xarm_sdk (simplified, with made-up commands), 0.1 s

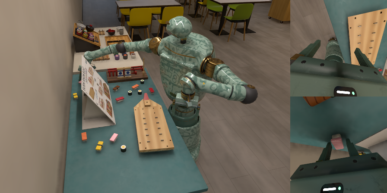R 515 -686 787, 51 14 -85, -29 96 -1, 46. L 439 303 977, 0 0 -100, 50 -87 0, 110. Base. Camera 1210 796 1713, -57 -59 -57, -73 69 1
right.set_servo_cartesian([515.2, -685.5, 787.4, -179.0, 31.9, -162.4])
right.set_gripper_position(355)
left.set_servo_cartesian([438.7, 303.4, 977.1, -179.9, 0.2, 29.8])
left.set_gripper_position(850)
base.move(0.0, 0.0, 0.0)

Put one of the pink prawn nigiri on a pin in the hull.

right.set_servo_cartesian([514.8, -685.4, 783.1, -178.9, 31.9, -162.4])
left.set_servo_cartesian([438.4, 303.5, 977.2, -179.9, 0.2, 29.8])
base.move(0.0, -0.2, 0.0)
